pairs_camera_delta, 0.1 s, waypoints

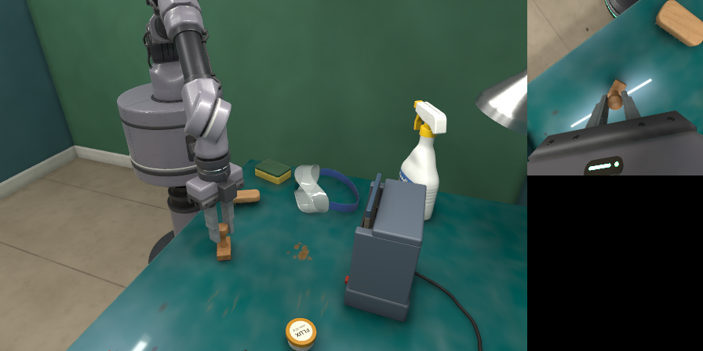R -91 121 779, 4 86 51, 68 -40 62, 28. Camera 556, -4 -86 -51

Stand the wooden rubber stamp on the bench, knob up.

position x=-4 y=-10 z=-10 rotation rx=-0.2 ry=+0.0 rz=+0.2 grip=-28
